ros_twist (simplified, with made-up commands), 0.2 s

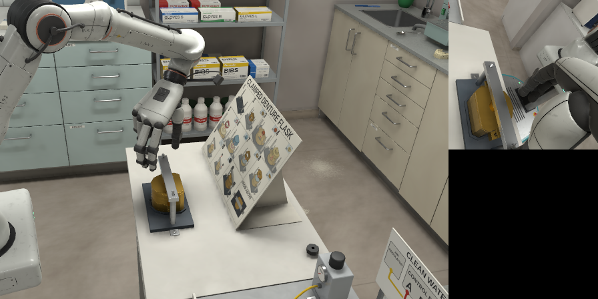R 537 127 147, -3 2 -100, -79 -61 1, 103, tips 22 5 176, 34 129 178, 9 129 178, -14 57 94, -30 56 85. Base. Camera 225 -909 824, 37 77 -52, 91 -40 6

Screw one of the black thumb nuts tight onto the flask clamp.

twist: {linear: {x: 0.012, y: 0.121, z: 0.062}, angular: {x: 0.03, y: 0.01, z: 1.95}}
gripper: {position: 0.080}
thumb: {thumb_x: 0.000, thumb_y: 0.038, thumb_z: -0.002}
index: {index_x: 0.003, index_y: -0.041, index_z: -0.001}
middle: {middle_x: 0.000, middle_y: -0.038, middle_z: 0.000}
ring: {ring_x: 0.000, ring_y: 0.000, ring_z: 0.000}
little: {little_x: 0.000, little_y: 0.000, little_z: 0.000}
cmd_vel: {linear: {x: 0.000, y: 0.000}, angular: {z: 0.00}}
